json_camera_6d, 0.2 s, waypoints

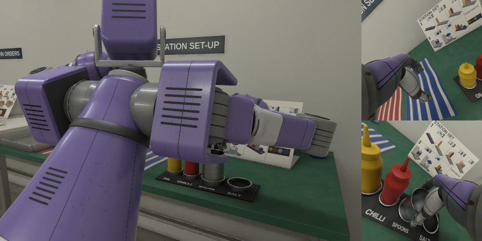R 117 126 904, 0 98 19, 47 -17 87, 91, tips 15 -6 125, 24 100 125, 7 100 125, -10 40 66. L -140 -32 1009, 0 98 20, -46 17 -87, 70, tips 15 -4 125, 24 -88 126, 6 -89 126, -10 -40 66. Base. Camera 402, 0 -98 -19
{"right": {"position": [0.117, 0.126, 0.904], "rotation": [-0.885, -0.092, 0.457, 0.466, -0.168, 0.869], "gripper": 0.091, "thumb": [0.015, -0.006, 0.125], "index": [0.024, 0.100, 0.125], "middle": [0.007, 0.100, 0.125], "ring": [-0.010, 0.040, 0.066]}, "left": {"position": [-0.140, -0.032, 1.009], "rotation": [0.887, 0.096, -0.452, -0.462, 0.173, -0.870], "gripper": 0.070, "thumb": [0.015, -0.004, 0.125], "index": [0.024, -0.088, 0.126], "middle": [0.006, -0.089, 0.126], "ring": [-0.010, -0.040, 0.066]}, "base": [0.000, 0.000, 0.000]}

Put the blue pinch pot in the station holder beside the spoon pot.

{"right": {"position": [0.118, 0.101, 0.898], "rotation": [-0.885, -0.091, 0.456, 0.465, -0.166, 0.869], "gripper": 0.092, "thumb": [0.015, -0.007, 0.125], "index": [0.024, 0.100, 0.125], "middle": [0.007, 0.100, 0.125], "ring": [-0.010, 0.040, 0.066]}, "left": {"position": [-0.140, -0.032, 1.009], "rotation": [0.887, 0.096, -0.452, -0.462, 0.173, -0.870], "gripper": 0.070, "thumb": [0.015, -0.004, 0.125], "index": [0.024, -0.089, 0.126], "middle": [0.006, -0.089, 0.126], "ring": [-0.010, -0.040, 0.066]}, "base": [0.000, 0.000, 0.000]}
